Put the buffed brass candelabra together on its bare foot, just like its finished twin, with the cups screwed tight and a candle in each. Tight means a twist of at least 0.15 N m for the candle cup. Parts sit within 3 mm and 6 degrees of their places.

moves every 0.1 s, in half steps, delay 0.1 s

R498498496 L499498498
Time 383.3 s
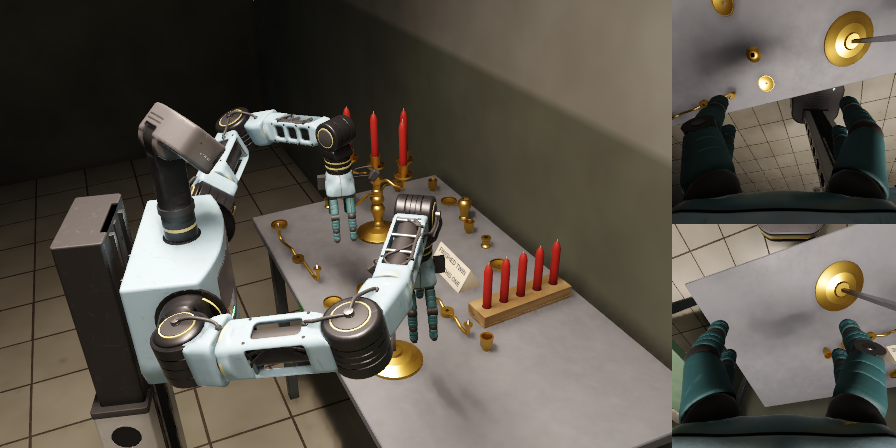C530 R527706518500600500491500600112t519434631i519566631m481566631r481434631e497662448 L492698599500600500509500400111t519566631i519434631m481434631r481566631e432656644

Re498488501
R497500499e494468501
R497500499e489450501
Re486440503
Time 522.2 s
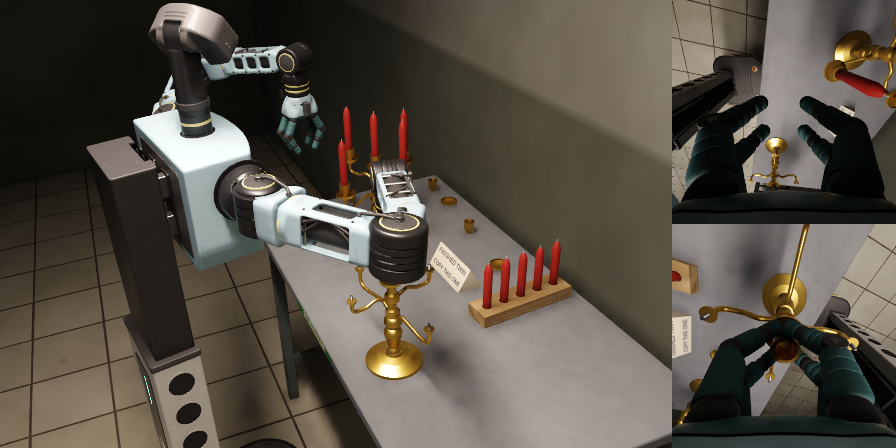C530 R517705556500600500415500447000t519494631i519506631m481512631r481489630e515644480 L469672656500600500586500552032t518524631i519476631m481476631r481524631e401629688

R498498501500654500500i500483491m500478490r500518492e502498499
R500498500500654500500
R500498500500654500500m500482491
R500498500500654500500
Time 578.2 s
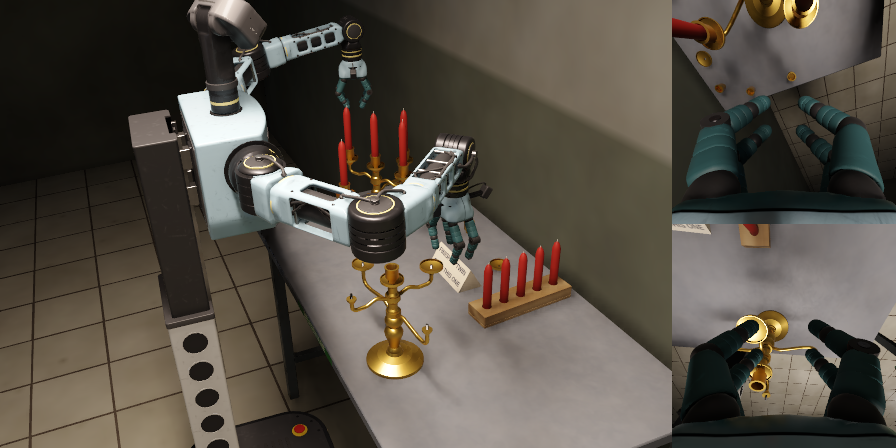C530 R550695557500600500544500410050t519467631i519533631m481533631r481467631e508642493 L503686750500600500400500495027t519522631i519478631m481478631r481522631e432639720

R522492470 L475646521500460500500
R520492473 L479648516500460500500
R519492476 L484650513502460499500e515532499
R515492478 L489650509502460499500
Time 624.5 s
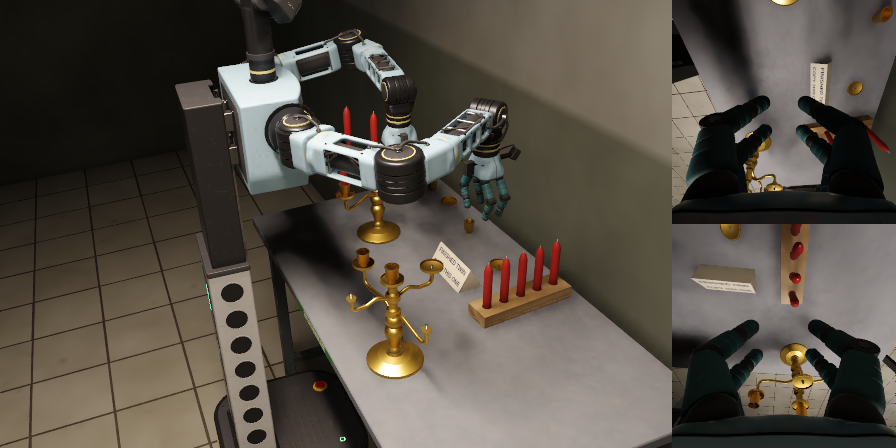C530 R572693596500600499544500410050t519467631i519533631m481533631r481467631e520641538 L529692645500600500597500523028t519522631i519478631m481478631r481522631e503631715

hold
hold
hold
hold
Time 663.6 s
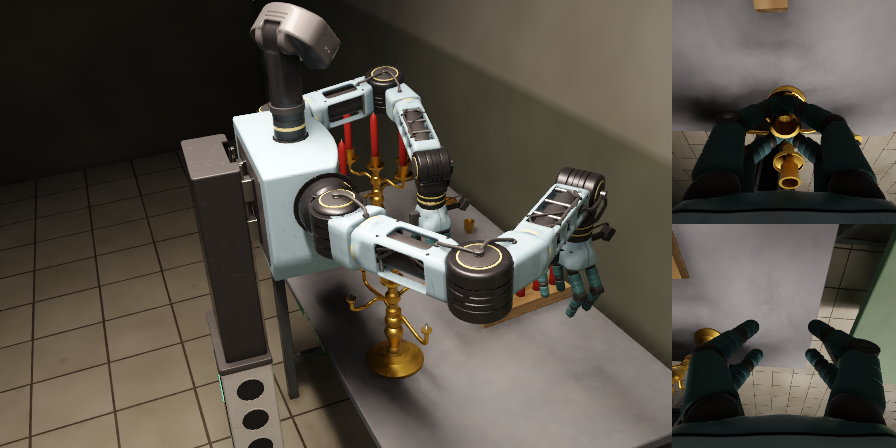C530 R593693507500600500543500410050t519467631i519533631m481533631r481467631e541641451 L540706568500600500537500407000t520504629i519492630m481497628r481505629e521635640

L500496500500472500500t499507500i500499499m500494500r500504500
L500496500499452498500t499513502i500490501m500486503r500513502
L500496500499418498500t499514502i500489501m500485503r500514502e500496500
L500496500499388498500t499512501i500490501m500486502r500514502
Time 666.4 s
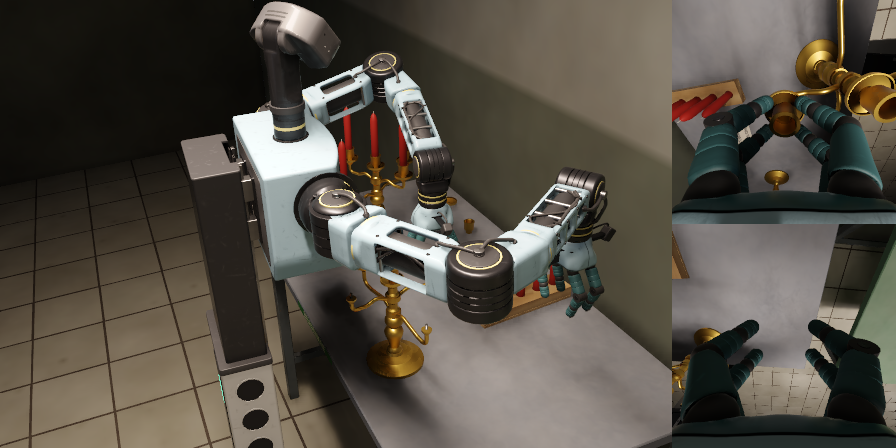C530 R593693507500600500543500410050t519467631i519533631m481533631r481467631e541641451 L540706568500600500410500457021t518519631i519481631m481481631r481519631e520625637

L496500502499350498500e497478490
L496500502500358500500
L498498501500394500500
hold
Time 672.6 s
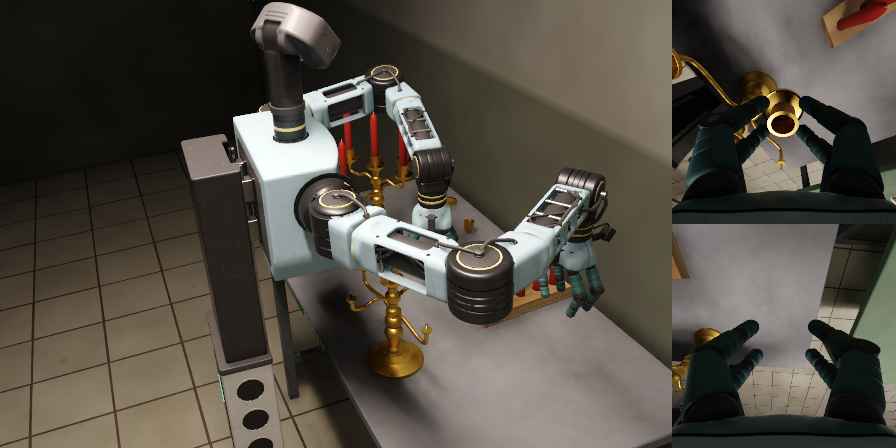C530 R593693507500600500543500410050t519467631i519533631m481533631r481467631e541641451 L540706568500600500599500484028t519522631i519477631m481477631r481522631e521634640

Lm500501500
Lm500501500
hold
L498496501t500506500i500494500m500494500r500506500
L496480502t500511500i500489500m500489500r500511500e499486498
L497458504e496474500
L498438513i500494500
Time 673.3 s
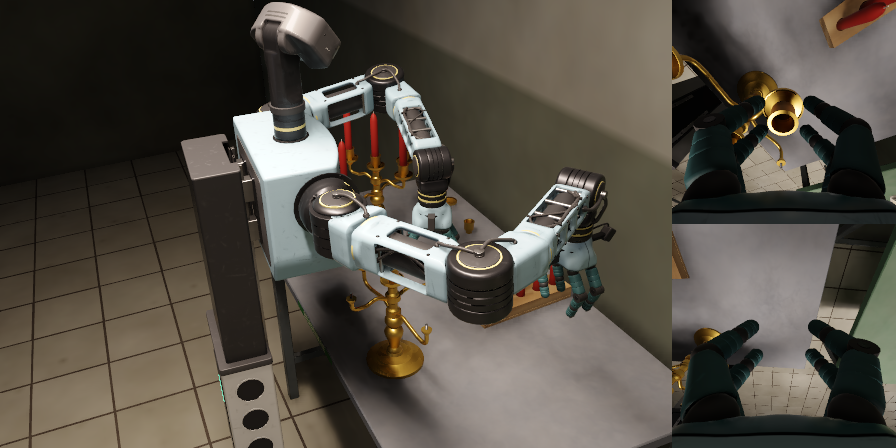C530 R593693507500600500543500410050t519467631i519533631m481533631r481467631e541641451 L540704568500600500599500484045t519531631i519469631m481470631r481530631e521632641

L498432526500496500500
L499446556500492500500
L499470585501486502500
L502500615500480500500
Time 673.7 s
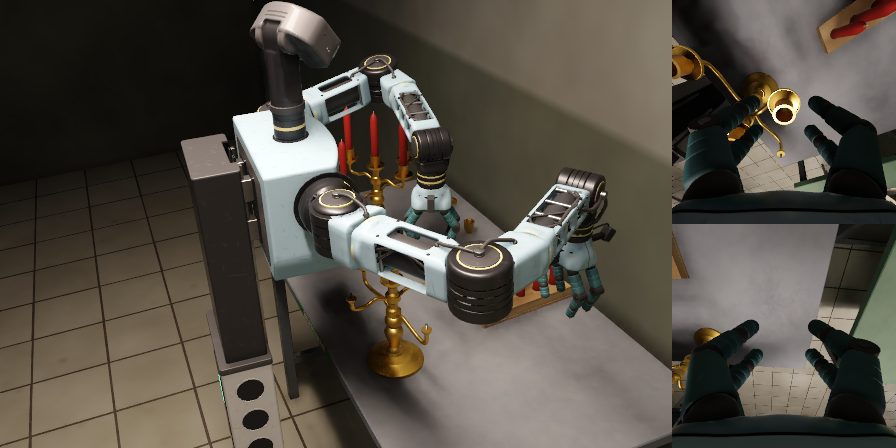C530 R593693507500600500543500410050t519467631i519533631m481533631r481467631e541641451 L540695574500600500599499487049t519533631i519467631m481467631r481533631e517629647

L504524635501476502500e431512595
L502540645501474502500
L503546647501472502500
L501548648502472499500
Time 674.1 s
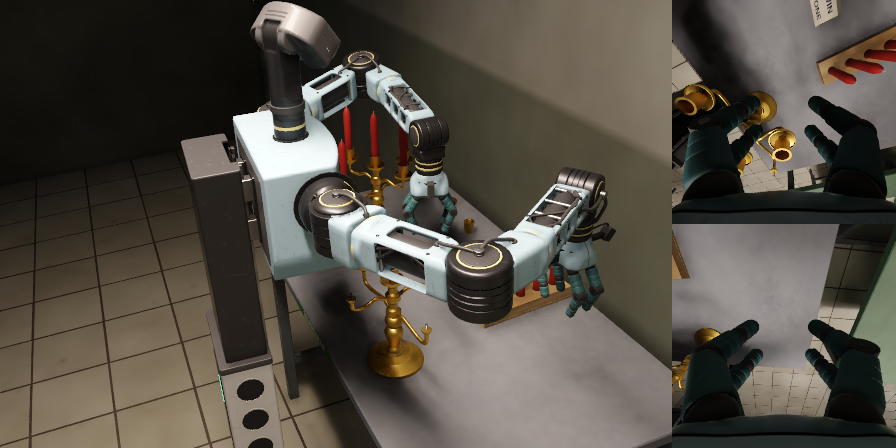C530 R593693507500600500543500410050t519467631i519533631m481533631r481467631e541641451 L541700595500600499600500500049t519533631i519467631m481467631r481533631e505631662

L501550648502472499500
L502550649502474499500e409528564
L501548643503474501500e418520550
L501540623503478501500
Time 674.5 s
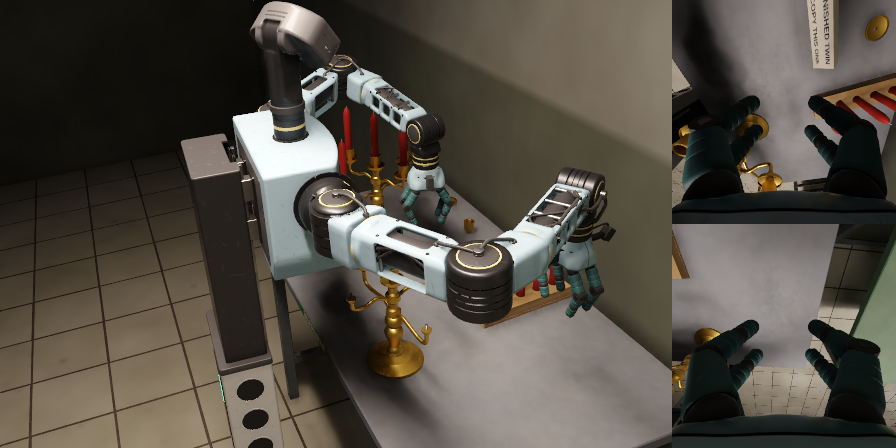C530 R593693507500600500543500410050t519467631i519533631m481533631r481467631e541641451 L542707617500600499599500515049t519533631i519467631m481467631r481533631e491636673

L501532593503484501500
L500520557502490499500
L499510530
hold
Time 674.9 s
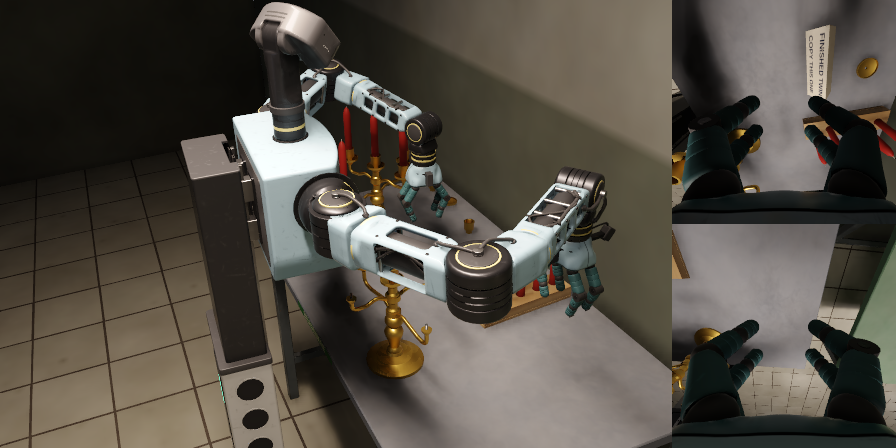C530 R593693507500600500543500410050t519467631i519533631m481533631r481467631e541641451 L542711629500600500598500522049t519533631i519467631m481467631r481533631e484637676

hold
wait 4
L499500498
L501500497
hold
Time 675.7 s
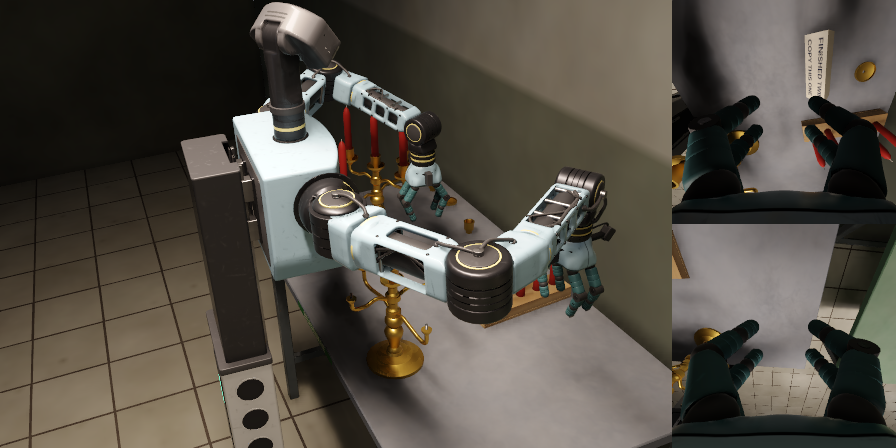C530 R593693507500600500543500410050t519467631i519533631m481533631r481467631e541641451 L542711630500600500598500522049t519533631i519467631m481467631r481533631e484638676

L499498498
hold
hold
B500500496
B500500485
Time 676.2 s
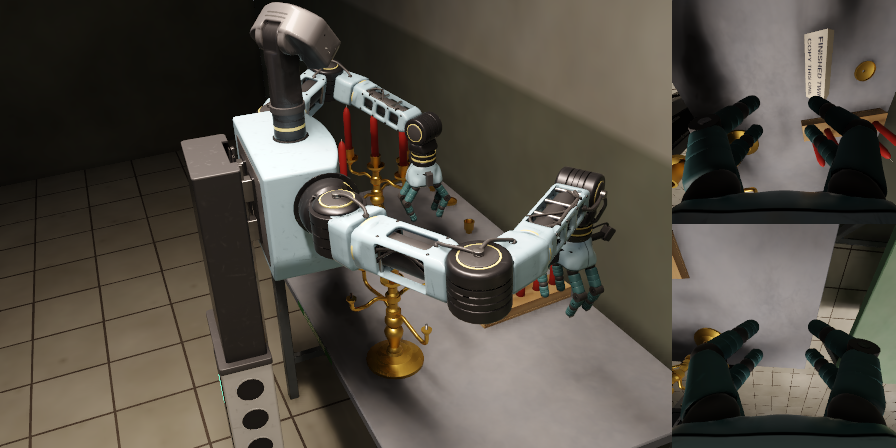C530 R593693507500600500543500410050t519467631i519533631m481533631r481467631e541641450 L543711629500600500598500522049t519533631i519467631m481467631r481533631e485637676

B500500468
B501500452
B501500439
B501500431
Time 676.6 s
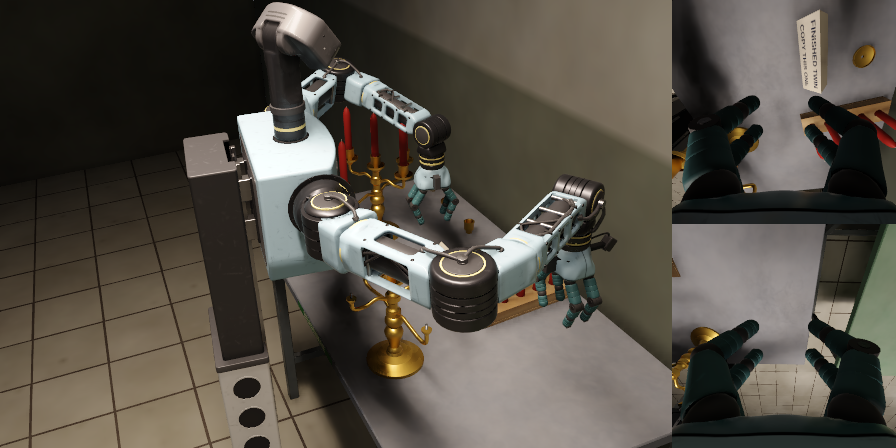C530 R588692494500600500534500406050t519467631i519533631m481533631r481467631e529641441 L550711621500600500599500512049t519533631i519467631m481467631r481533631e500637672

B500499427
B501499428
B501500433
B500500443
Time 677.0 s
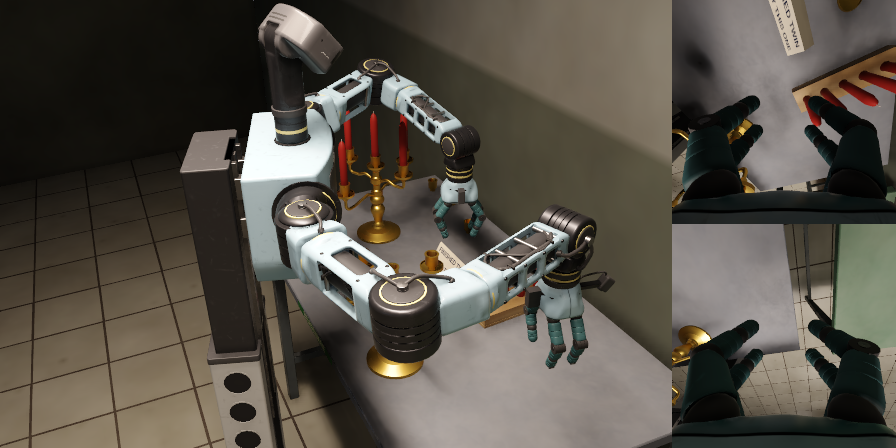C530 R574693468500600500514500401050t519467631i519533631m481533631r481467631e505641429 L563711600500600500600500492049t519533631i519467631m481467631r481533631e524637661

B500500457
L497500504 B500500474
hold
hold
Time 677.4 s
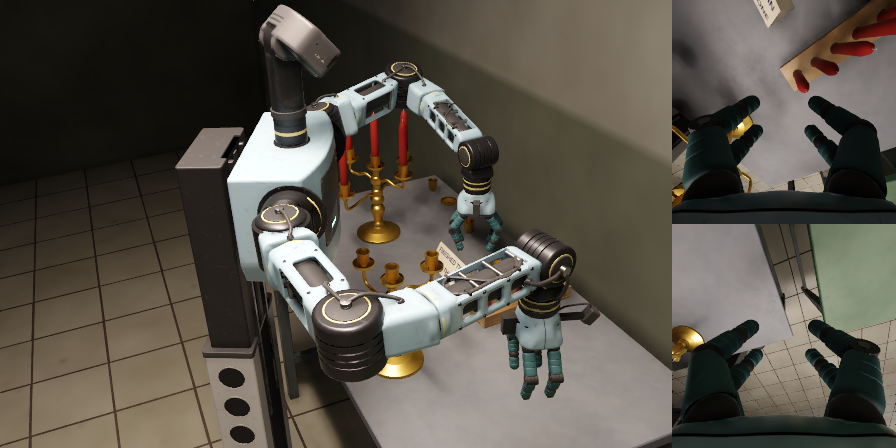C530 R565693456500600500503500400050t519467631i519533631m481533631r481467631e495641426 L568711589500600500598500481049t519533631i519467631m481467631r481533631e533637655

hold
hold
hold
L504504516500490500500
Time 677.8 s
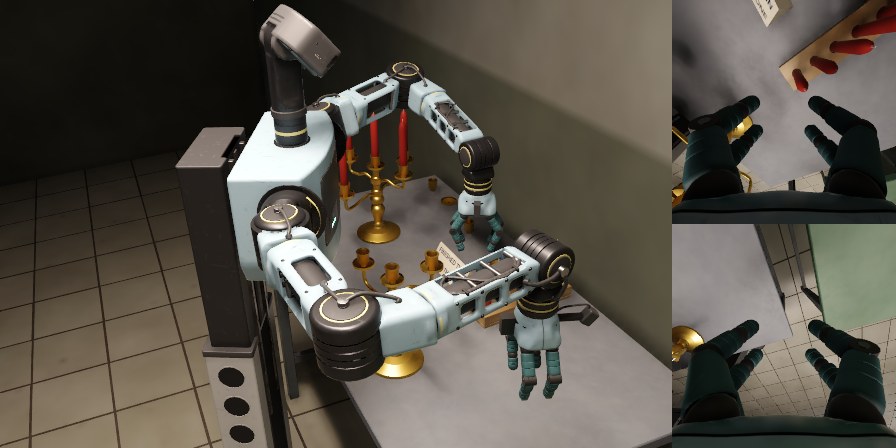C530 R565693457500600500503500400050t519467631i519533631m481533631r481467631e495641426 L568711589500600500598500481049t519533631i519467631m481467631r481533631e533638655

L516512537500478500500
L531526569500458500500
L544536597500440500500
L554544619500426500500
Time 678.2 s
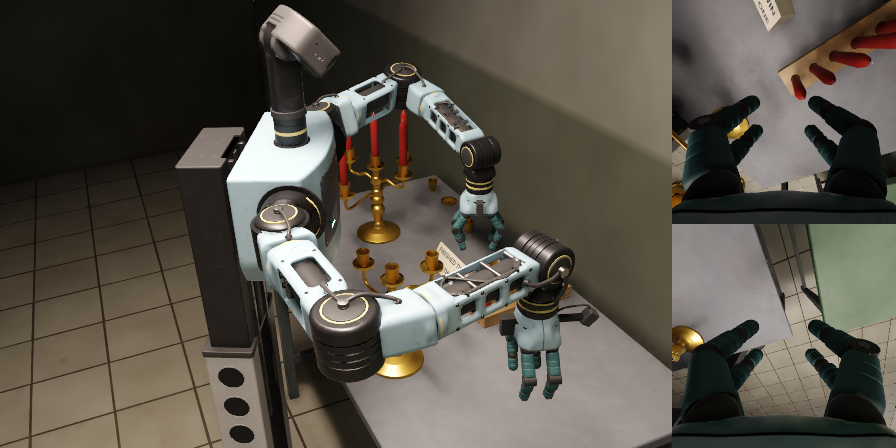C530 R565693457500600500503500400050t519467631i519533631m481533631r481467631e495641426 L571714595500600500600500494049t519533631i519467631m481467631r481533631e530639658

L559548627500420500500
L561552631502418499500e472516520
L562556633502416499500e483514514
L561558631502416499500e491514505
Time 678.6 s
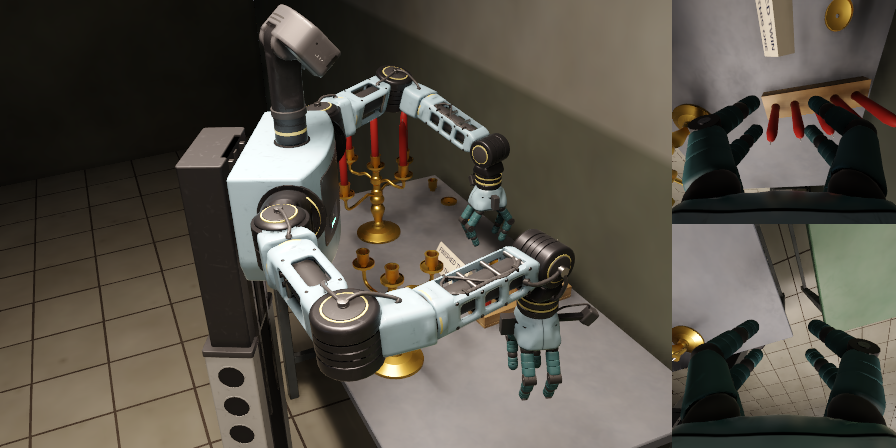C530 R565693457500600500503500400050t519467631i519533631m481533631r481467631e495641426 L580721614499600499594501535049t519533631i519467631m481467631r481533631e525642662

L560562629502416499500e504516498
L557572624502416499500
L552586615502416499500
L543604595503416496500
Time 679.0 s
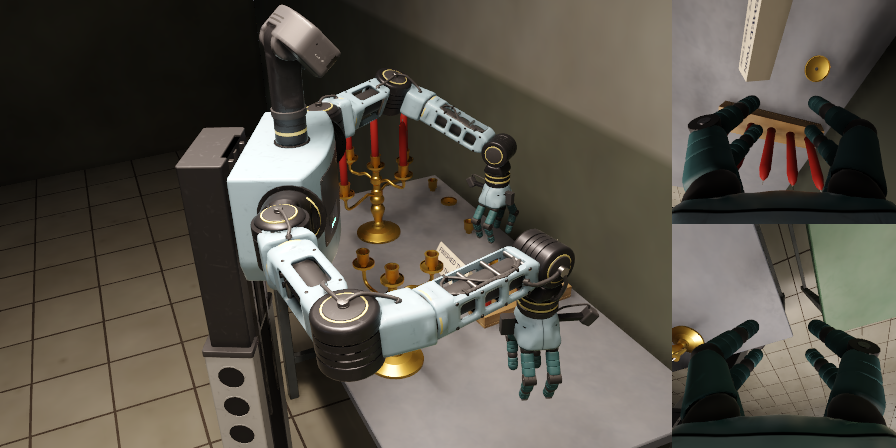C530 R565693457500600500503500400050t519467631i519533631m481533631r481467631e495642426 L589731633499600499570502572049t519533631i519467631m481467631r481533631e526646662

L533614573503420496500
L522606547503432496500
L512588525501448497500
L503556510501468497500
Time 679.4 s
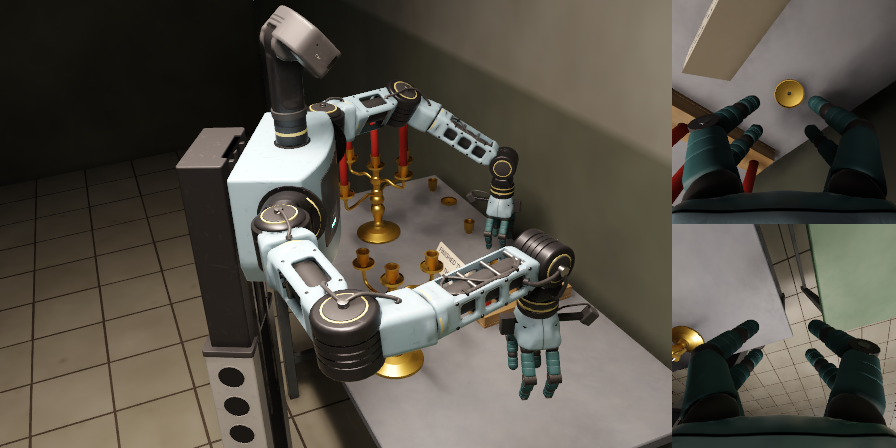C530 R565693457500600500503500400050t519467631i519533631m481533631r481467631e495642426 L594748645499600499536501593049t519533631i519467631m481467631r481533631e531653656

hold
hold
L499502498502498499500
hold
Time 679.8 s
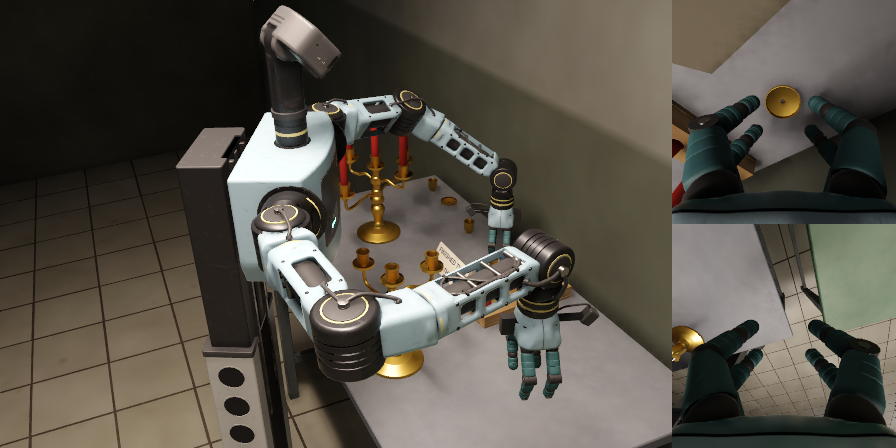C530 R565693457500600500503500400050t519467631i519533631m481533631r481467631e495642426 L595753646500600500526500597049t519533631i519467631m481467631r481533631e532655655

hold
hold
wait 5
L498510496
L498524496
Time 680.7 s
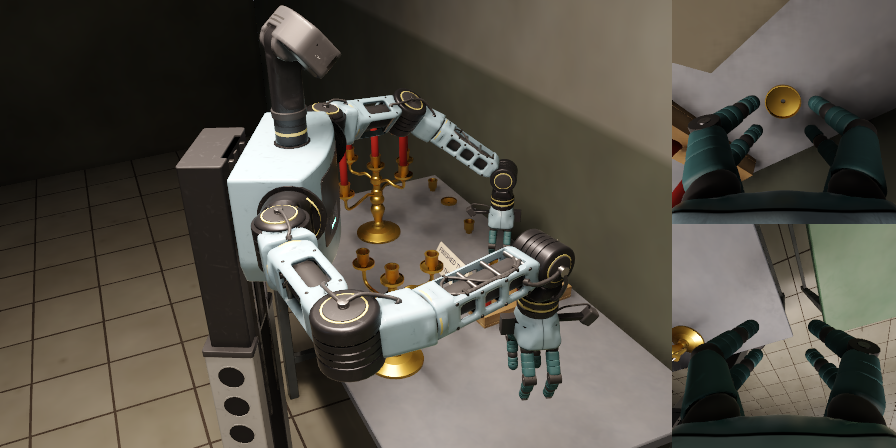C530 R565693457500600500503500400050t519467631i519533631m481533631r481467631e495642426 L595753645500600500526500597049t519533631i519467631m481467631r481533631e532655655

L497542495
L499552494
L498550496
L498540496
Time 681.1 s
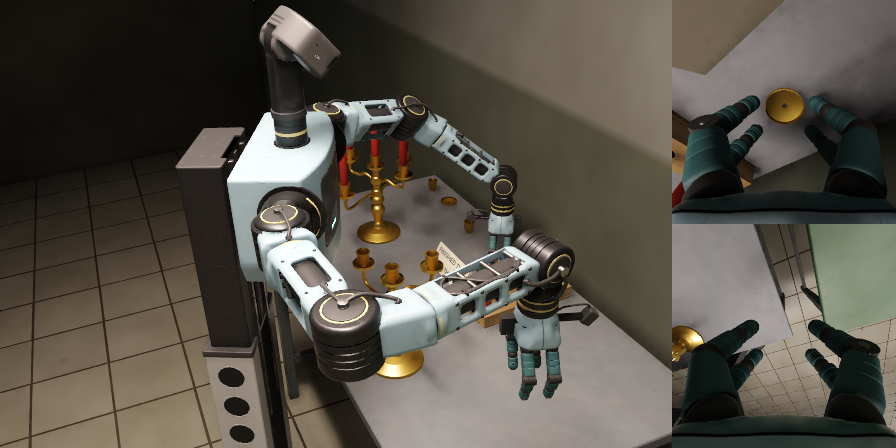C530 R565693457500600500503500400050t519467631i519533631m481533631r481467631e495642426 L595759645500600500526500597049t519533631i519467631m481467631r481533631e534660652

L497524499
L497512499
hold
hold
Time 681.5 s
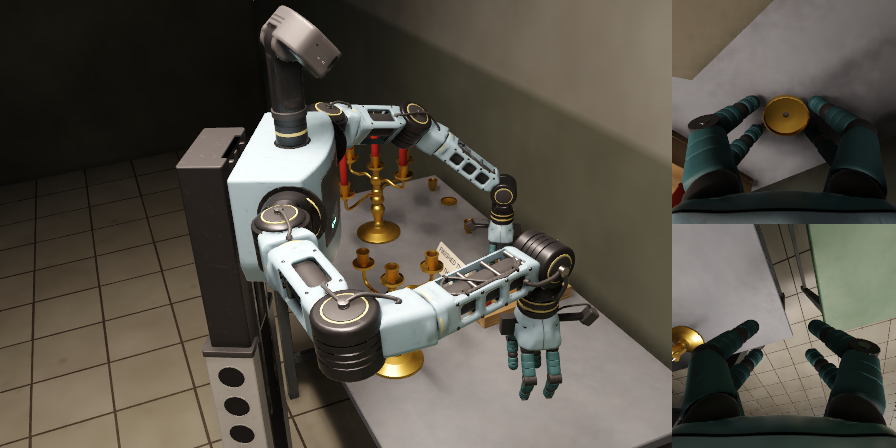C530 R565693457500600500503500400050t519467631i519533631m481533631r481467631e495642426 L595764644500600500526500597049t519533631i519467631m481467631r481533631e534662650

hold
Lt500495500i500505500m500505500r500495500
hold
Lt500495500i500505500m500505500r500495500
Lt500495500i500505500m500505500r500495500
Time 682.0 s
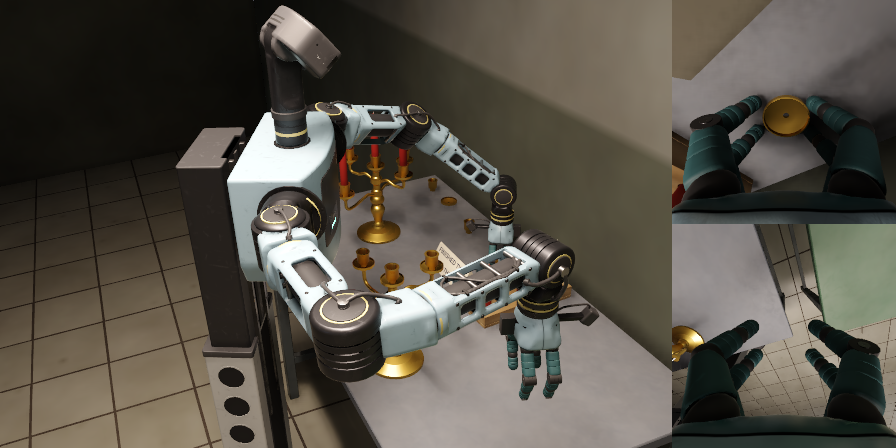C530 R565693457500600500503500400050t519467631i519533631m481533631r481467631e495642426 L595764644500600500526500597042t519529631i519471631m481471631r481529631e534662650

Lt500495500i500505500m500505500r500495500
Lt500495500i500502500m500505500r500495500
Lt500498499i500504499m500503499r500497499
Lt500493498i500512497m500511497r500489497
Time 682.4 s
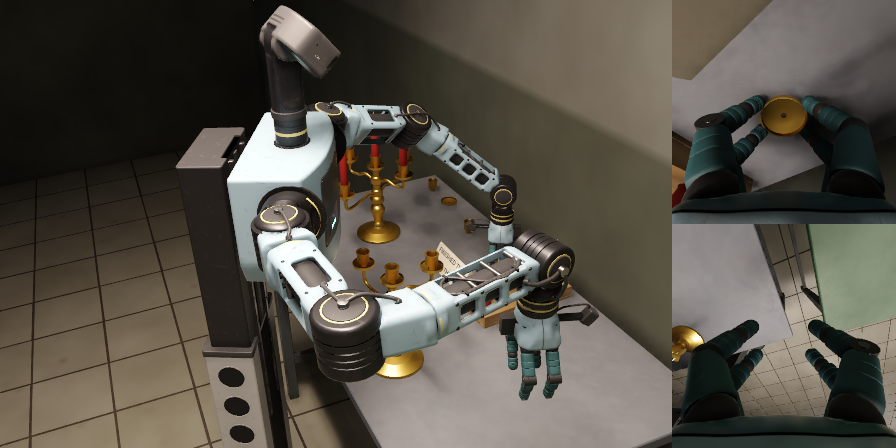C530 R565693457500600500503500400050t519467631i519533631m481533631r481467631e495642426 L595764644500600500526500597036t519525631i519473631m481474631r481526631e534662650

Lt500489496i500519494m500518494r500482494
Lt500487496i500521493m500520493r500480493
L497496499
L497480499m500518495r500481494e504486503
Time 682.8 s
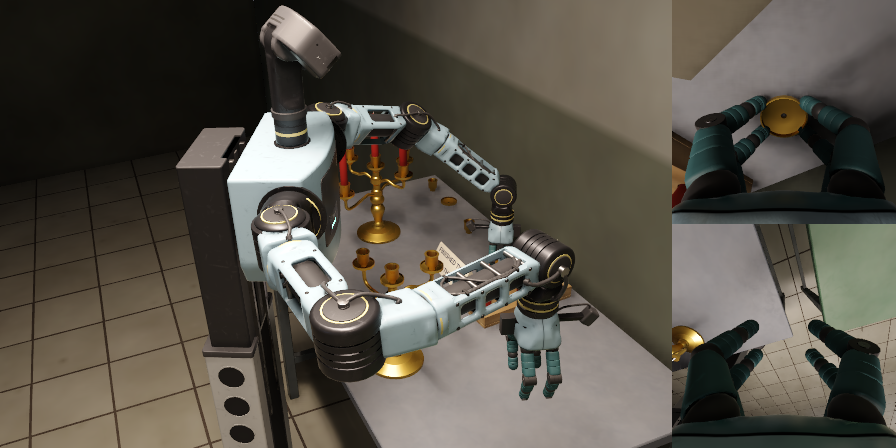C530 R565693457500600500503500400050t519467631i519533631m481533631r481467631e495642426 L595764644500600500526500597032t519523630i519475631m481476630r481525630e534662650

L497458499t499489497e496470514
L494422494500502500500e487448530
L491392489500506500500
L485370476500508500500
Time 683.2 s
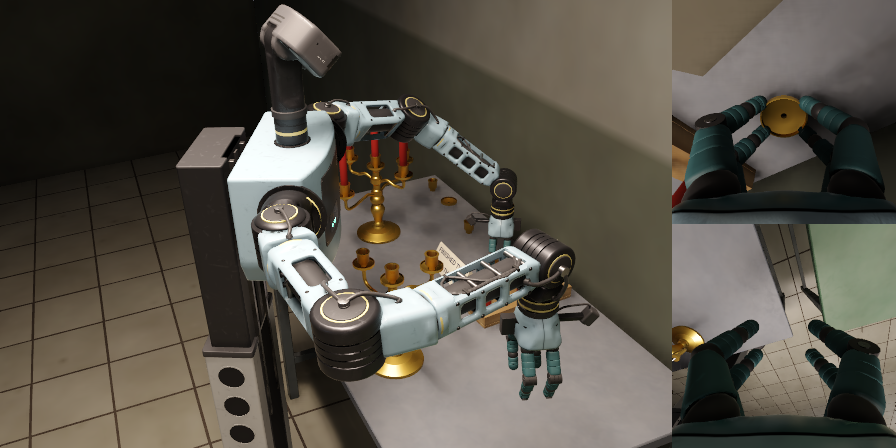C530 R565693457500600500503500400050t519467631i519533631m481533631r481467631e495642426 L595755644500600500527500596031t519523630i519475631m481477631r481525630e533655654

L479360466498508501500
L471360452498508501500
L465364440498510501500
Re501500502 L457372426501510502500e469454526
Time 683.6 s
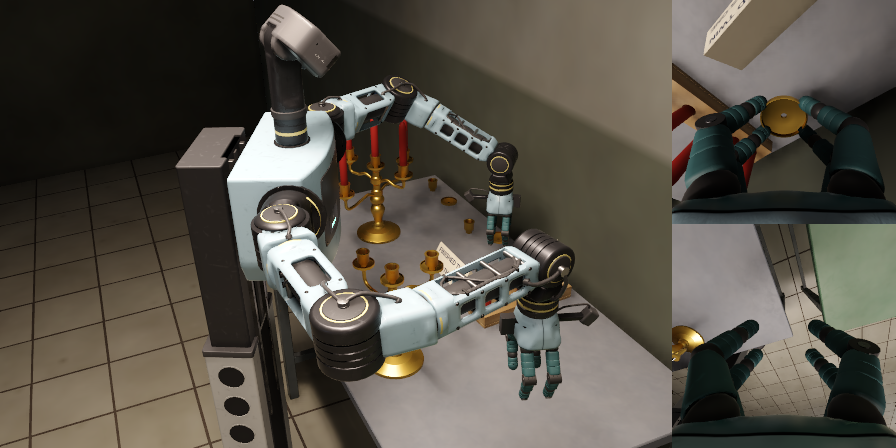C530 R565693457500600500503500400050t519467631i519533631m481533631r481467631e495642426 L591734637501600500531500595031t519522630i519475631m481477631r481525630e526646662

L451382415501510502500
L446392402501510502500
L440402396499510503500
L438412388499510503500
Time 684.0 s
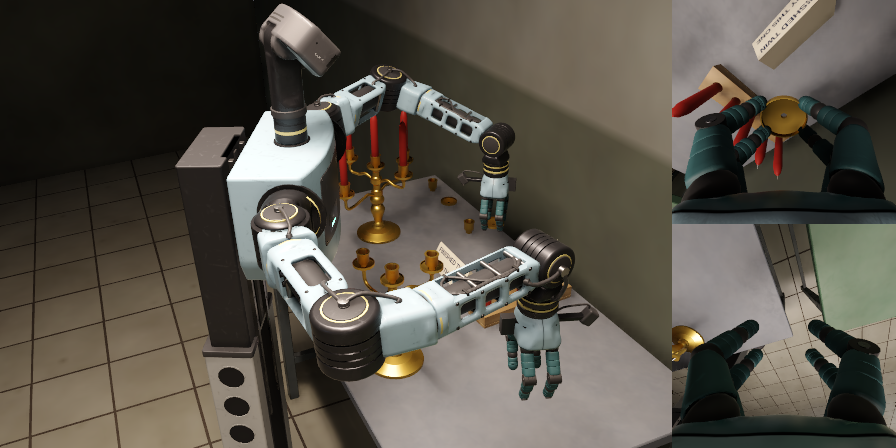C530 R565693457499600500503500400050t519467631i519533631m481533631r481467631e495642426 L584717624501600500536499593031t519522630i519475631m481478631r481525630e522641664

L434422384499510503500
L432430380499510503500e525472479
L430436377498510501500
L429440375498510501500
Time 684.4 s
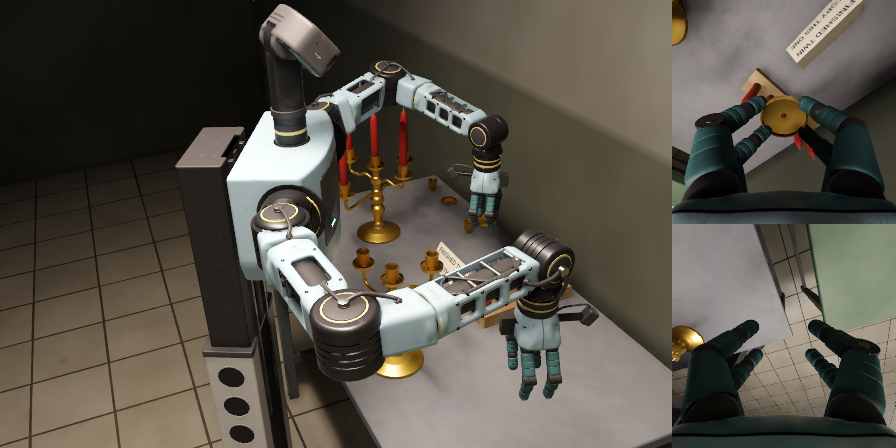C530 R565693457500600500503500400050t519467631i519533631m481533631r481467631e495642426 L574706606501600500541500591030t519522630i519475631m481478631r481525630e524637663

L428446373498510501500
L427450371499510503500
L427454371499510503500e563466431
L426460370499510503500e565460419
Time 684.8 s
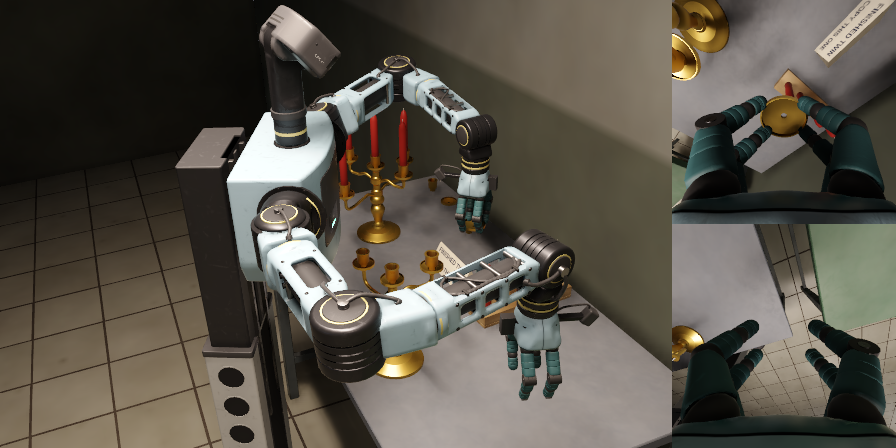C530 R565693457500600500503500400050t519467631i519533631m481533631r481467631e495642426 L564698586501600500545499589030t519521630i519475631m481479631r481525631e532633655

L425466368498510501500
L424472366498510501500
L423478364498510501500t500493498m500515494
L423486364498510501500
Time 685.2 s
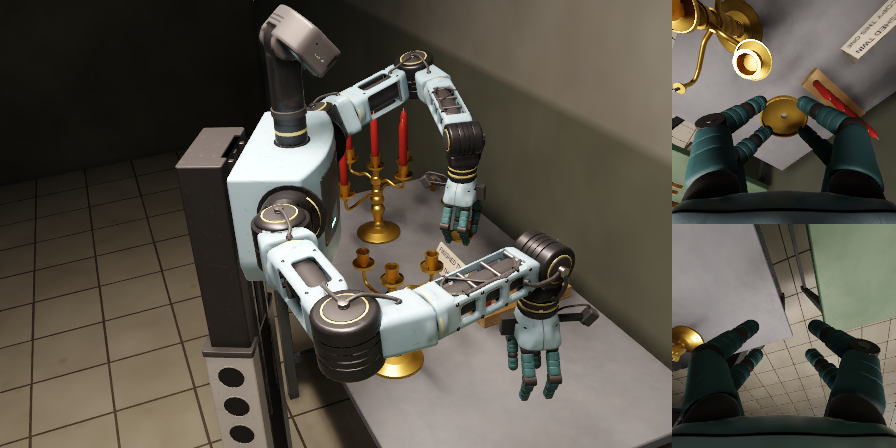C530 R565693457500600500503500400050t519467631i519533631m481533631r481467631e495642426 L553693566501600501549499587029t519521630i519475631m481479630r481525631e542627641

L423494364498508501500e550482367
L423502364498508501500e542488361
L421510365498510501500e532492359
L423520369496510502500e521504356
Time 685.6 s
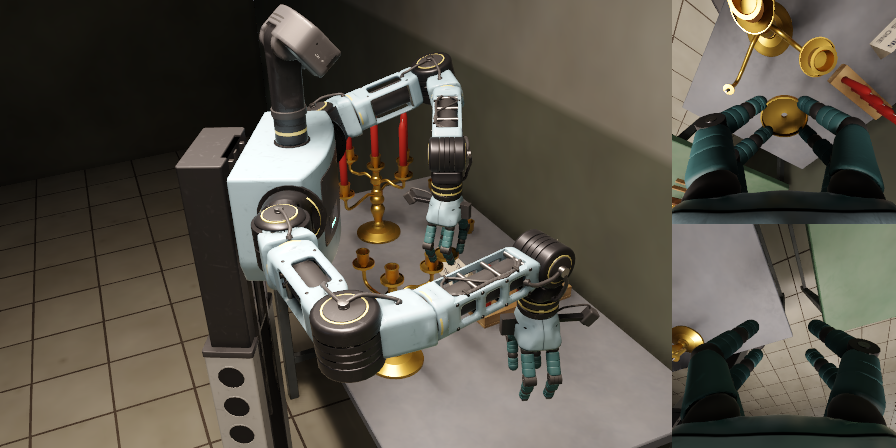C530 R565693457500600500503500400050t519467631i519533631m481533631r481467631e495642426 L543693546501600501553499585029t519521630i519475631m481480630r481525631e549625620

L428532378496510502500
L443540404
L459542434497506499500
L475532463
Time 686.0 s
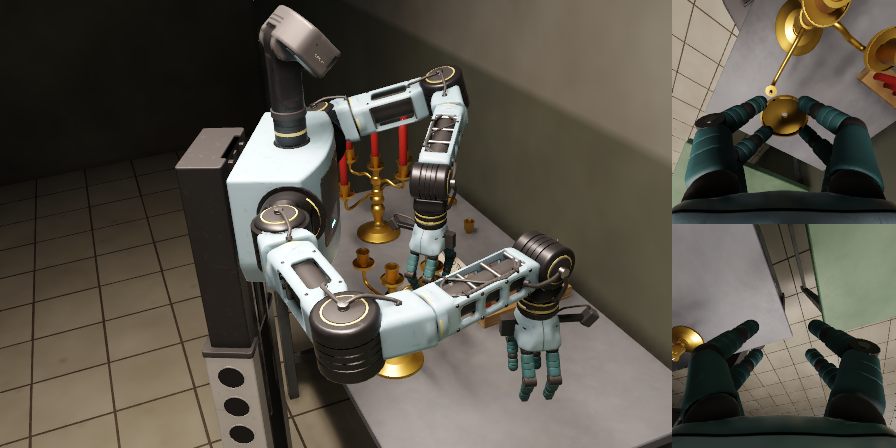C530 R565693456500600500503500400050t519467631i519533631m481533631r481467631e495642426 L534698529500600501557499582029t519521630i519475630m481480630r481525631e551627602

hold
hold
Lt499497500i500513497m500507498r500486497
L496500502498500501500
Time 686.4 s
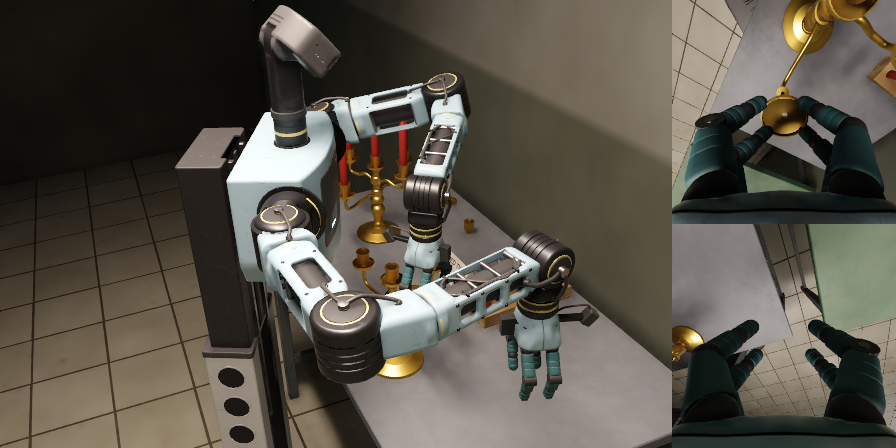C530 R565693457500600500503500400050t519467631i519533631m481533631r481467631e495642426 L532701527501600500558499582030t519521630i519475630m481479630r481525631e551628599

Li500515496r500484495
Lt500495499i500514496
hold
hold
hold
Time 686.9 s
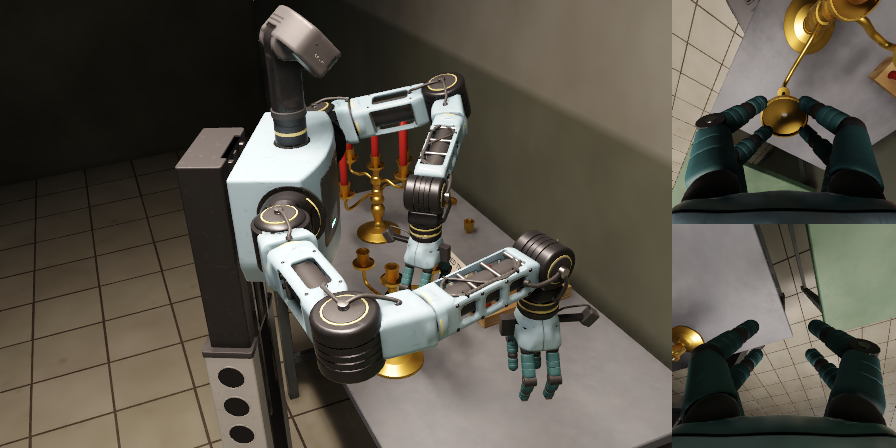C530 R565693457500600500503500400050t519467631i519533631m481533631r481467631e495642426 L532701527500600500558500582030t519521631i519475631m481479630r481525631e551628599

hold
L497500504
L498500505
hold
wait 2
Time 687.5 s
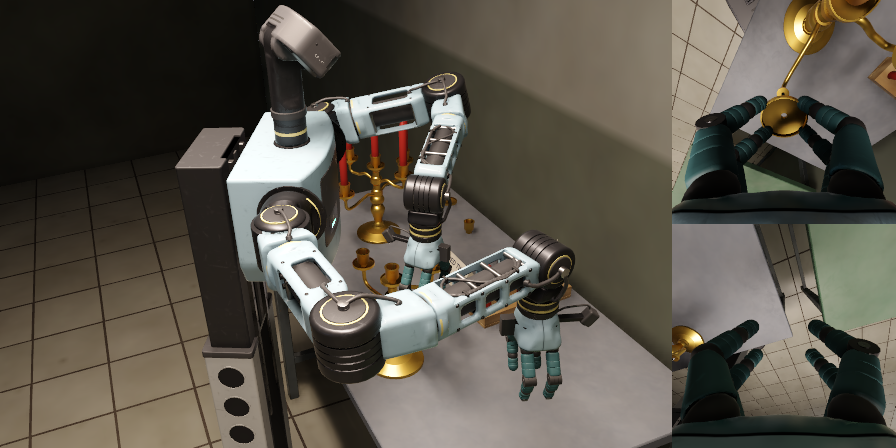C530 R565693457500600500503500400050t519467631i519533631m481533631r481467631e495642426 L532701527500600500558500582030t519521631i519475631m481479630r481525631e551628600

hold
L498512501
L500524500
L499540498502500499500
L499550498
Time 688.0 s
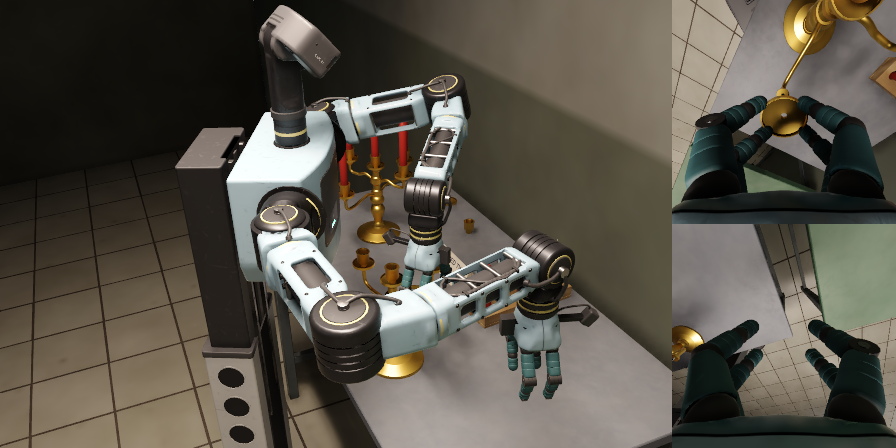C530 R565693457500600500503500400050t519467631i519533631m481533631r481467631e495642426 L532704527500600500558500582030t519521631i519475631m481479630r481525631e551630599

L497554499503500501500
L498552501i500516496m501508498r500483495
L498546501t500494498i500518494m501510497r500481494e501516490
L499538503t500493497i500520493m501512496r500479493e501510493
